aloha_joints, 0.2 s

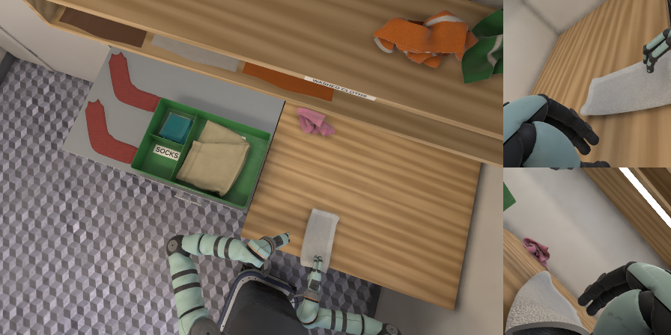R joints 53 40 -92 128 -2 -121 139, 427 -70 811, 71 7 -70, 70 6 71, 38, tips 13 14 105, 18 64 106, 3 64 106. L joints 56 54 -36 129 88 -96 61, 451 107 922, 0 0 -100, -75 67 0, 18, tips 13 -24 104, 17 -55 105, 3 -55 105. Torso joints 191. Base. Camera 452 220 2073, 19 8 -98, 38 -93 0
[0.985, 0.949, -0.626, 2.258, 1.535, -1.674, 1.063, 0.22, 0.013, -0.024, 0.104, 0.017, -0.055, 0.105, 0.003, -0.055, 0.105, 0.925, 0.707, -1.600, 2.225, -0.028, -2.103, 2.431, 0.47, 0.013, 0.014, 0.105, 0.018, 0.064, 0.106, 0.003, 0.064, 0.106, 0.191, 0.000, 0.000, 0.000]

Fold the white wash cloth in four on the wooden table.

[0.985, 0.949, -0.626, 2.258, 1.535, -1.674, 1.063, 0.22, 0.013, -0.024, 0.104, 0.017, -0.055, 0.105, 0.004, -0.055, 0.105, 0.924, 0.708, -1.598, 2.226, -0.021, -2.097, 2.430, 0.35, 0.013, 0.018, 0.105, 0.018, 0.058, 0.106, 0.003, 0.058, 0.106, 0.191, 0.000, 0.000, 0.000]
